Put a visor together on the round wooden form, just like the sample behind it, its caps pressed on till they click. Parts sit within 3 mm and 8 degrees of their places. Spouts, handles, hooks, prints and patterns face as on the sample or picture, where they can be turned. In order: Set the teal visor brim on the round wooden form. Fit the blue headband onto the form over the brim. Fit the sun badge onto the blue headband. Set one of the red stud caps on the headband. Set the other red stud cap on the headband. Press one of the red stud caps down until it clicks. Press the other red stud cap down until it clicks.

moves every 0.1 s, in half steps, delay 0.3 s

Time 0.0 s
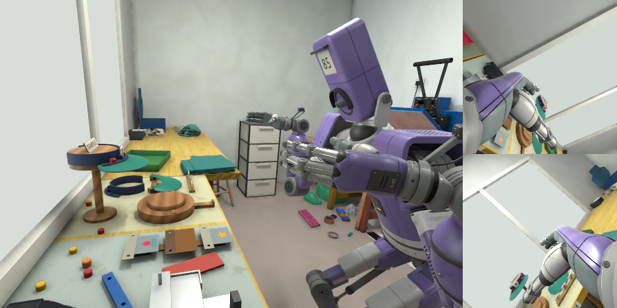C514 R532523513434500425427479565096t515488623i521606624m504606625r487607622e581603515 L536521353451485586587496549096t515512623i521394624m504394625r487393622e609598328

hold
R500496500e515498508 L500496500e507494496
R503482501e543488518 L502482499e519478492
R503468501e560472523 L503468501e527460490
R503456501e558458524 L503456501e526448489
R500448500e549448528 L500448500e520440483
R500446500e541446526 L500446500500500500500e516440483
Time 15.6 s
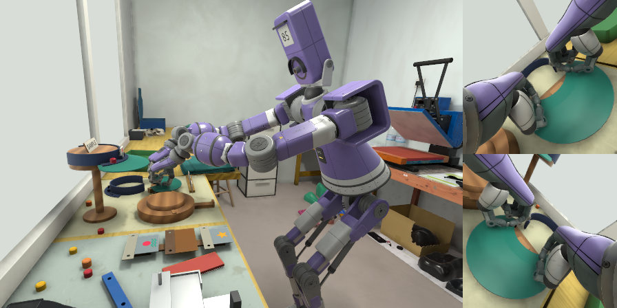C514 R422591501494600493424491435000t518537606i518556608m506544574r490540566e507546555 L432591474491600502600509501000t517463606i518442608m506457574r490460566e525544433

Rt500500499i501496498m500500497r500500497 Lt501499499i501505498m500500497r500500497
R500498500 L500498500
R500492500i500498499m500500497r500500497 L500492500m500500497r500500497
R500486500m500500497r500500497 L500486500t500498499i500503499m500500497r500500497
R500482500m500500497r500501498 L500482500m500500497
R500486500r500501498 L500486500m500500497r500500497
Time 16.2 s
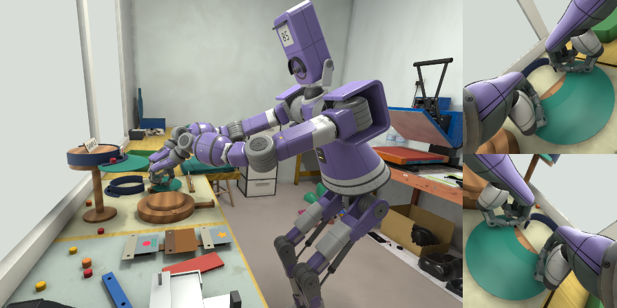C514 R422590500494600493424491435000t518537606i519554607m506544571r490540563e507546555 L432590474491600502600509501000t518463605i519445607m506457571r490460563e525544433

Ri500498500 L500492500t500497499m500500497r500499497
R500498500 Lm500500497
Lr500499498
Rt500502499 Lm500499498r500499499
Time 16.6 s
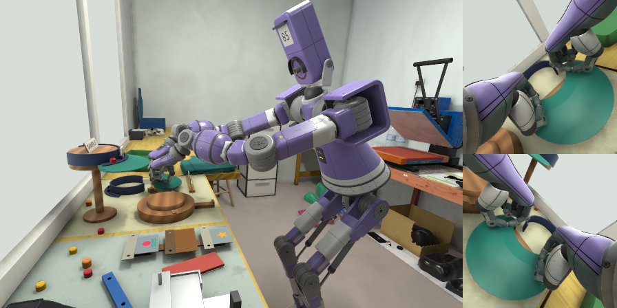C514 R422588500494600493424491435000t518537606i519554607m506544568r490541560e507545555 L432588474491600502600509501000t518463605i519446607m507456567r490460560e525543432

R503490496 L502490495
R510472488 L509472486
R523462470 L520462469
R538462448500502500500e500496509 L535462447500504500500t500498500i500502500
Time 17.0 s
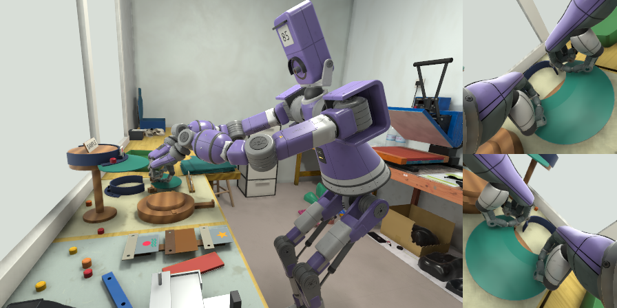C514 R422586500494600493424491435000t518537606i519554608m506544568r490541560e507545556 L432586473491600502600509501000t518462605i519445607m507456565r490458558e525543432

R550470433499506503500e503502505 L546470433499506503500t500499500i500501500m500500502r500500501e528508408
R555480428499506503500r500500501 L549482426499506503500t500498499i500502499
R557490424499504503500m500500501 L554490422499506503500
R559496423499506503500 L554496422501506502500r500500501
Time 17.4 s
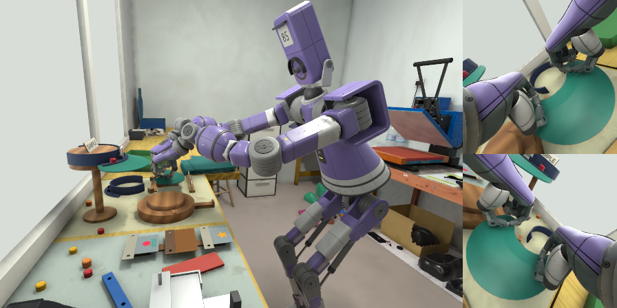C514 R430579490493599493423490437000t518537606i519554608m506544568r490541560e507544557 L439579464489599502599511499000t518463606i519445608m507456565r490458558e528544417

R559500423499506503500 L553500420498506501500
R557502424499504503500t500501500 L552502423498506501500
R556506423498504501500 L552508423499506503500e564498425
R555510425499506503500 L552512423501506502500m500501501
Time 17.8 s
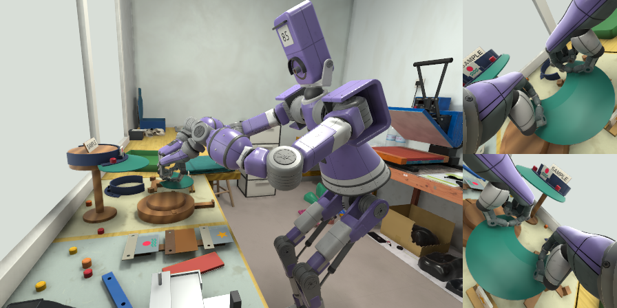C514 R442578474490599493421488440000t518537606i519554608m507544569r490541561e508548552 L450578447487599502599513495000t518462606i519445607m507456566r490458559e539547399

R552514432499506503500m500500501r500500501 L547514430501504502500
R542514444 L538514444m500500501r500501501
R531518461i500499500e505510475 L529516460500502500500
R522518473498500501500m500500501e503508485 L521518471
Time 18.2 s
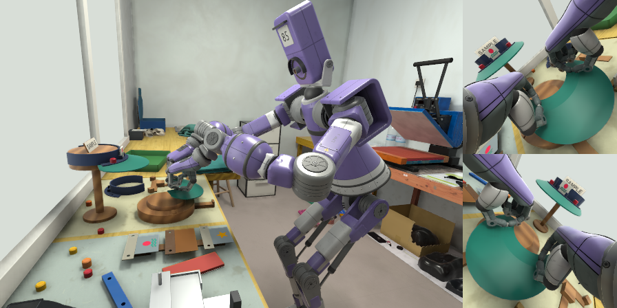C514 R454580458488599492419486444000t518536606i519554608m507544569r490541561e509553543 L461580430485599502598515491000t518463606i519445607m507456567r490458559e554547384

R511514483r500499501 L511514483
R503506494t500501500m500500501 L503508494
Rm500500501
Rm500500502r500500501
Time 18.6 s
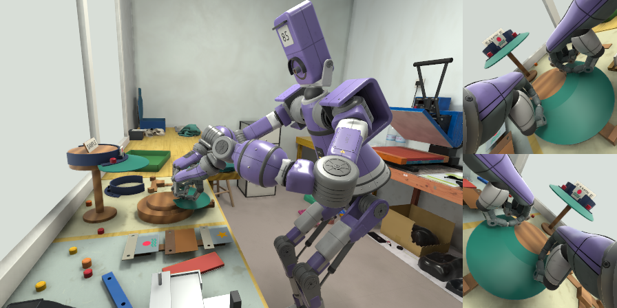C514 R459583451487599492418485444000t518536606i519554608m507544570r490541563e510555538 L466583423485599502598515490000t518463606i519445607m507456567r490459560e560547380

hold
R502504499r500500501 L502504499
R502512499i500499500 L502512499
R502518499501500502500r500500501 L502518499
R503518501 L503518501499500503500
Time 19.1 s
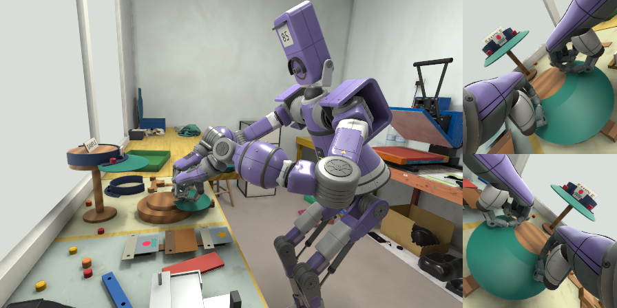C514 R459584451487599492418485444000t518536606i519554608m507543572r490540564e510556538 L466584423485599502598515490000t518463606i519445607m507456567r490459560e561547380

R503516501498500505500t500500499i500499499 L503516501498500505500
R500512500498500513500 L502512499497500511500
R500508500498500513500m500500501 L500506500498500513500
hold
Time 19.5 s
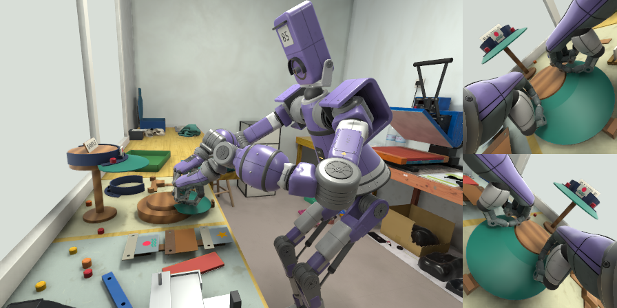C514 R459587451486599492419484444000t518536606i519554609m507543572r490540565e511558539 L466587423484599502598516490000t518462606i519445607m507456567r490459560e562549380

Rt500502500 L500500500499500503500
Ri500498499m500500499r500500499
Rm500500498r500500498
Ri500499499m500500499r500500499 Lt500499500i500501500
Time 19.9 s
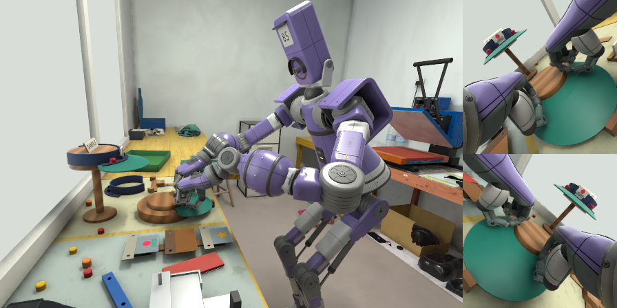C514 R459588451480597490420478444000t518536606i519554608m507543573r490540565e513559540 L466588423478597500597522490000t518462605i519445608m507456567r490459560e564550380

Rt500499500i500500499m500500501r500500501 Lt500501500i500501500
Rt500498500i500501500 Li500499500
Rt500497500i500502500 Lt500502500i500498499
Rt500497500i500503500 Lt500503500i500497499
Rt500497500i499503500
Ri499503500 Lt500501500i500497500m500500502r500500502
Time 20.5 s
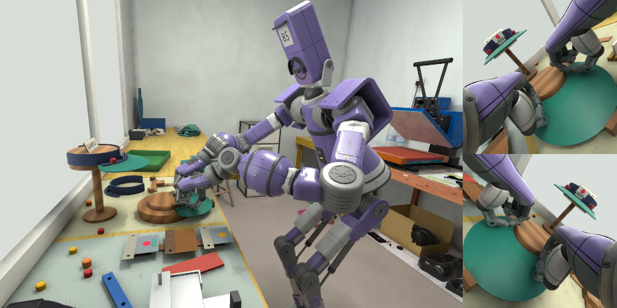C514 R459588451480598491420478444000t518536606i519555608m507543573r490540564e513559540 L466588423478597500597522490000t518463606i519444608m507456567r490459560e564550380

Lm500500503r500501503
R500492500 L500492500
R500476500 L500478500r500500501
R500458500i500502500 L500460500t500501501m500500502r500500501
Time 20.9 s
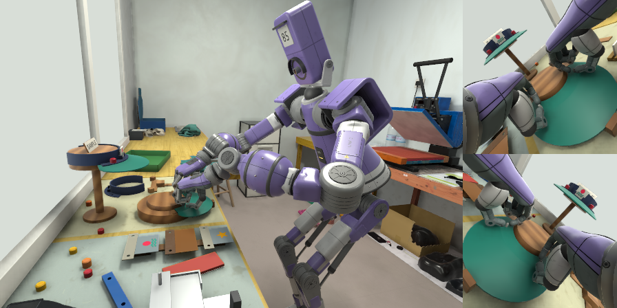C514 R459588451480598491420478445003t518533605i518558608m507543573r490540565e513559540 L466588423478597500597522490002t518465605i519441607m507456569r490459561e564550380

R500448500t500501500m500500501r500500501 L500448500m500501503r500500502
R500450500t500501501i500501500 L500448500e491474491
R500456500r500500501 L500456500m500500502r500500502e491476491
R500470500m499500501 L500470500
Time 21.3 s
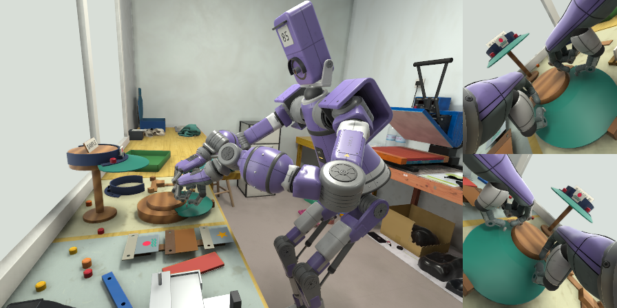C514 R459582451480597490420478445004t518532606i518560608m507543573r490540565e511557539 L466582423477597500597523490003t518466606i519440607m507456571r490460563e563548379

L500486500
R502496499
hold
hold
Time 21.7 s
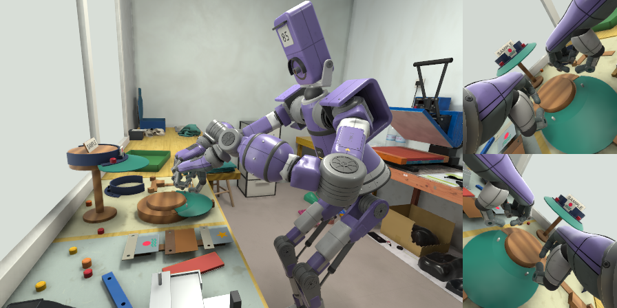C514 R459574451480597491420478445004t518533607i518560608m506543574r490540566e509554539 L466574423477597500597522490003t518466606i519440607m507456574r490460566e562544377

Rt500500501i500501502m500500501
Rt500494507i499510511m500501511
Rt500480516i499526517m499512532
Rt498462516i503538514m498542547
Rt500466510i506533505m500554539
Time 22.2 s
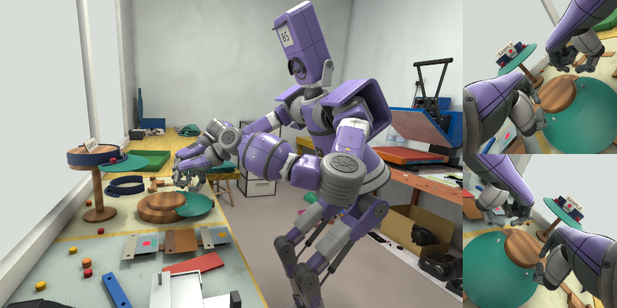C514 R459574451480598491420478444006t518532609i518563612m506543577r490540566e509554539 L466574423478597500597522490003t518466606i519440607m507456574r490460566e562544377

Rt498475501i506518499m501545517
Rt499489498i504506498m502527502
Rm501513498
Rm501507499
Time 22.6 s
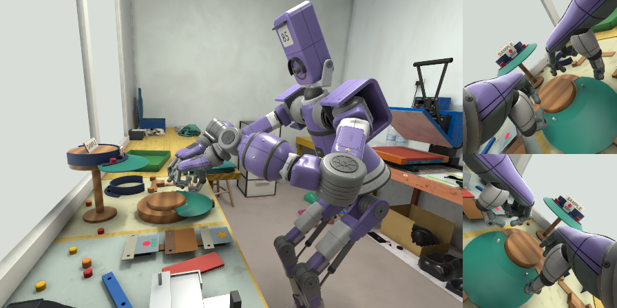C514 R459574451480598491420478444091t517493625i522604625m505594627r490540566e509554539 L466574423478597500597522490003t518466606i519440607m507456574r490460566e562544377

Ri500501500m500502500
R495500512t499505501i500491501m500493500 L505498502
R487500532t499510501i500484501m500487500e499492528 L517496502502502499500
R480498556507502501500t500512501m500488500e497486540 L529494503506506494500
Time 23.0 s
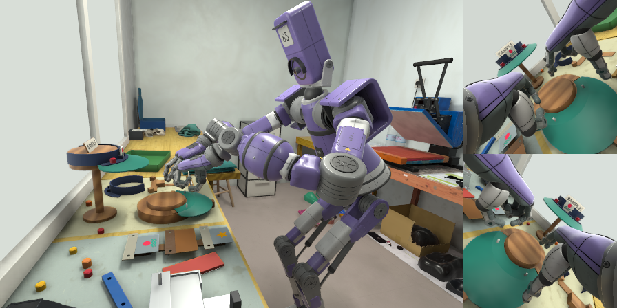C514 R459574451480598491420478444096t516488623i524606624m506606625r490540566e509554539 L466574423478597500597522490003t518466606i519440607m507456574r490460566e562544377

R473498573517506502500t500512500i500489500m500488500e495480541 L536490504513510491500
R470498584524508503500t500511500i500488500m500488500 L543490500518512488500
R466498590529508503500t500511500i500487500m500488500 L547490500523516483500
R467498592530508500500t500512500i500488500m500488500 L548490502524518481500
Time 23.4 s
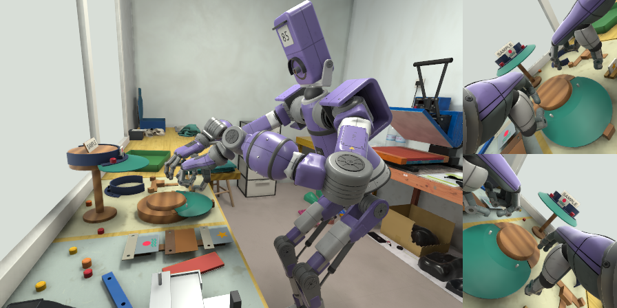C514 R455574462479598497419481445074t515501625i524589625m506592625r490540566e508551546 L472573424481598506597519487003t518466606i519440607m507456574r490460566e566542375

R467500592530510500500t500511500i500488500m500488500 L549488503524518481500
R466498593528510501500t500510500i500488500m500488500 L551490502524518481500
R466500590528508501500t500510500i500495500m500488500e497472533 L549490503524518481500
R465498591528508501500t500510500i500495500m500495500 L547488502521516480500
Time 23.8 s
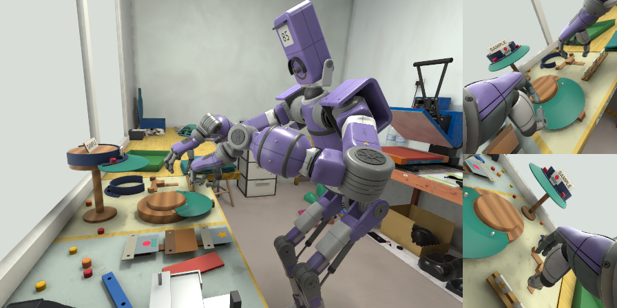C514 R448573483478596519415491447045t515515625i524573625m506576625r490540566e507546554 L483570425496597524597510477003t518466606i519440607m507456574r490460566e573538370

R467500588525508500500t500505500m500495500 L542490503517514484500
R474500575518506500500t500503499i499495499m500498499 L534492505510510490500
R479498559509502500500t500502500i500499500m500498500 L529494503505504493500
R487498536t500503500i500499500 L519496501
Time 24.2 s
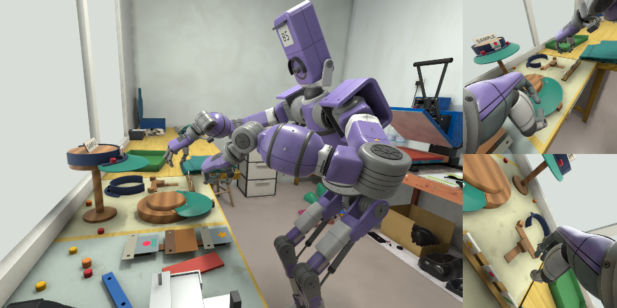C514 R441573503480590539412501452025t515526625i524565625m506566625r490540566e508541561 L494568426511592538594502467003t518466606i519440607m507456574r490460566e578535368

Rt500506499i500498500m500498500r500500498
R499500503t500501500i499500500m501500500r500500501
R499500498i500501500m500500501r500500501
Rm500501500
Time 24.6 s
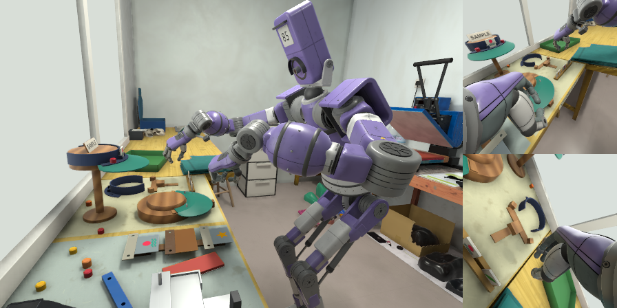C514 R438573512480588542412503453019t515529624i524563625m506564625r490540565e509540566 L498567427515591539594500465003t518466606i519440607m507456574r490460566e580534367

hold
B501501500
B508503503
B522508509
B537514515
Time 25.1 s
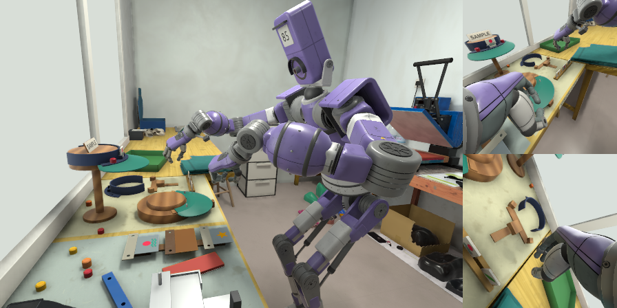C514 R438573512480588542412503453020t515529624i524564625m506564625r490540566e509540566 L498567427515591539594500465003t518466606i519440607m507456574r490460566e580534367

B546518519
B548518520
B544517518
B535513514
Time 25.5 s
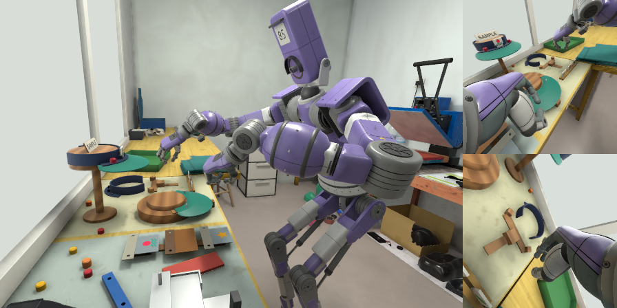C514 R427573500479588541414503450020t515529624i524564625m506564625r490540566e494540553 L490567417514591540595500468003t518466606i519440607m507456574r490460566e573534358

B522508509
hold
hold
hold
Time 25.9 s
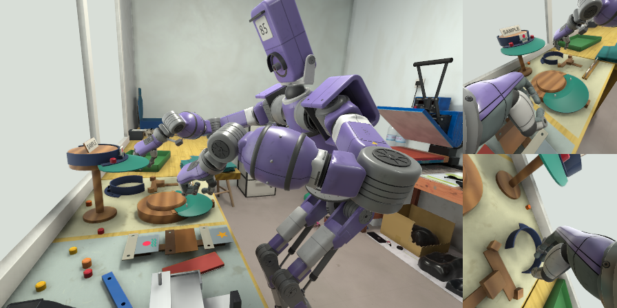C514 R410573479477588541416503445020t515529624i524564625m506565625r490540566e477540539 L477567399512590541596499473003t518466606i519440607m507456574r490460566e564534347

hold
hold
hold
hold
